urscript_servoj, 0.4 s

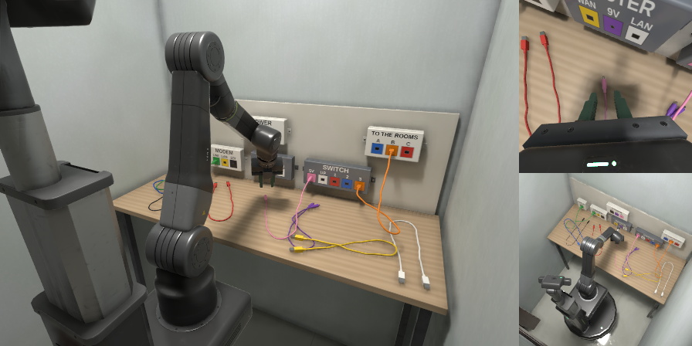R joints -5 25 98 18 35 -38, 548 16 83, 37 21 -91, 49 -87 0, 31. Torso joints 371. Base. Camera -345 -433 555, 81 43 -39, 46 -89 -2
servoj([-0.0792, 0.4403, 1.7085, 0.3123, 0.6159, -0.6583])
rq_move(184)
set_torso([0.371])
set_base([0.000, 0.000, 0.0000])

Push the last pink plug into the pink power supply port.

servoj([-0.0923, 0.4830, 1.7008, 0.3280, 0.5836, -0.6776])
set_base([0.000, 0.000, 0.0003])
